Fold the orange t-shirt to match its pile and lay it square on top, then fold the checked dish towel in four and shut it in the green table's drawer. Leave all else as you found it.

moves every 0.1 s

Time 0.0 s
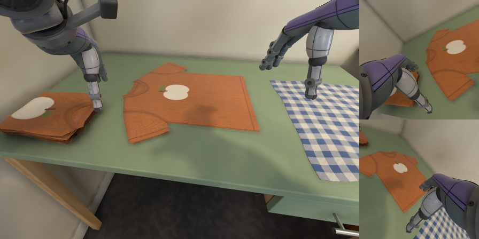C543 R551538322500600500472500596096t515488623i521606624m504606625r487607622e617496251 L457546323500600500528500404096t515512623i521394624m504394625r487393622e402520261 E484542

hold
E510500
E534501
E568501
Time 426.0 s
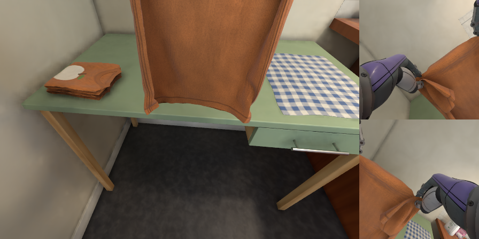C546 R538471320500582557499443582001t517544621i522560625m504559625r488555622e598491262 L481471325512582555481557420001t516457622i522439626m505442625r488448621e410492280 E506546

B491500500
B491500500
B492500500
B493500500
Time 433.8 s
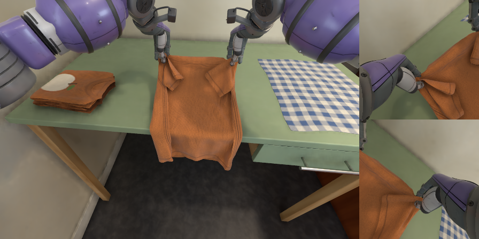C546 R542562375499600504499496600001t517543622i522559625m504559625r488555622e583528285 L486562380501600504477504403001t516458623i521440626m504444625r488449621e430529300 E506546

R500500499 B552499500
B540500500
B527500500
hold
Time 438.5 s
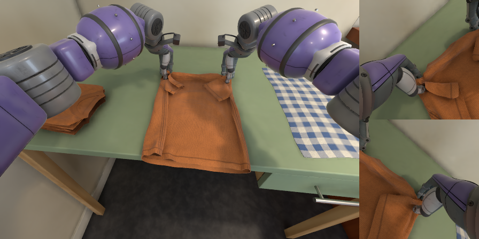C546 R543581382501600493499507600018t515529624i521563626m504563625r488563622e569535291 L487581387498600493477493403017t515469624i521437625m504438625r487437621e444535302 E506546

R500500501t500498500i500502500m500503500r500503500 Lt500503500i500497500m500496500r500497500
Rt500498500i500502500
hold
Rt500498500i500503500m500502500r500502500 Lt500503500i500497500m500497500r500497500
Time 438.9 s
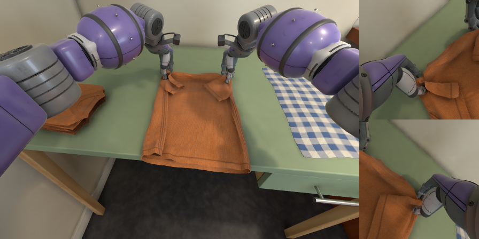C546 R543581382501600493499507600022t515528624i521565626m504566625r488566622e569535291 L487581387498600494477493403023t515472624i521434625m504434625r487434621e444535302 E506546

R500498501t500497500i500503500m500503500r500503500 L500498501t500503500r500497500
R500496501 L500495502r500497500
R501491501502500500500t500495500i500504500m500505500r500504500 L500491502501500500500t500504500i500496500m500496500r500496500
R502486501t500498500i500502500m500502500r500502500 L499487501502500500500i500497500m500497500r500497500
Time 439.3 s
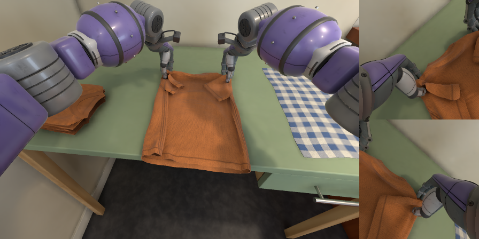C546 R543579383501600494499506600029t515525624i521569626m504569625r487570622e569534291 L487579388498600494477494403029t515475624i521431625m504431625r487430622e445534302 E506546

R502482501503500500500t500497500i500503500m500503500r500503500 L498483501502500500500t500504500i500497500m500497500r500497500
R502481500 L497481500502500499500
R505479497502500500500 L495478498502500499500
R507476494502501500500e516488495 L493476496502500499500e484488497
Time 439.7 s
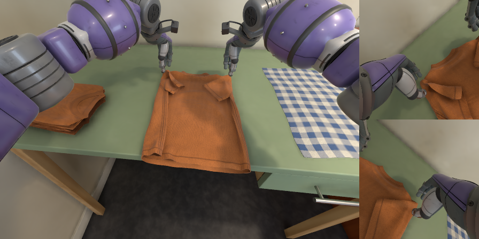C546 R544572383501600497499503600035t515522624i521572626m504572625r487572622e572531290 L486572388499600497477497403036t514479624i521428625m504428625r487427622e442532302 E506546

R508474491502500500500e519488492 L490474494502500500500
R509475490502500500500e517489494 L489475492502500500500
R510479490e517490492 L488479491
R510483489500499501500e517493491 L487484491500501500500
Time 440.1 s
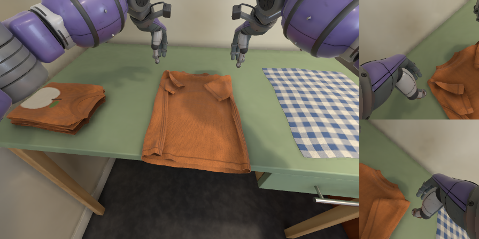C546 R548562379501600500499500600035t515522624i521572626m504572625r487573622e579527287 L481562385499600500477500403036t514479624i521428625m504428625r487427622e434527301 E506546

R510486487500496501500 L486486490500503500500
R510487485500494500500 L486487488500506500500
R510488483500491500500 L485488485500508499500
R511489481499489500500 L484489484499510499500
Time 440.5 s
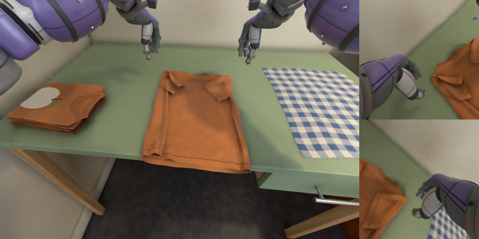C546 R552556373500600501491499600035t515522624i521572626m504572625r487573622e587525283 L476556380500600500470500405036t514479624i521428625m504428625r487427622e425526298 E506546

R511491479499487500500 L482490482499512500500
R511493478500485500500 L483492481500514500500
R511494478500484500500 L482494481500514500500
R510495479499485500500 L484496482500514500500
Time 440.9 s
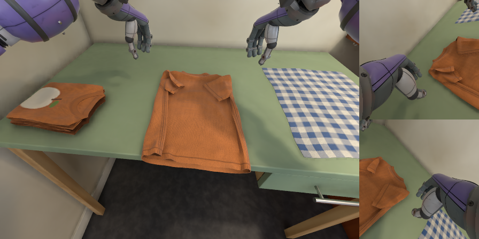C546 R557553364501600501471499596035t515522624i521572626m504572625r487573622e596526277 L468553372500600501453500412036t514479624i521428625m504428625r487427622e415527294 E506546

R508498483499488500500 L487498485499511500500
R506500487500491500500 L490499489499508500500
R503500493 L495500494499505500500
L499500498500502500500
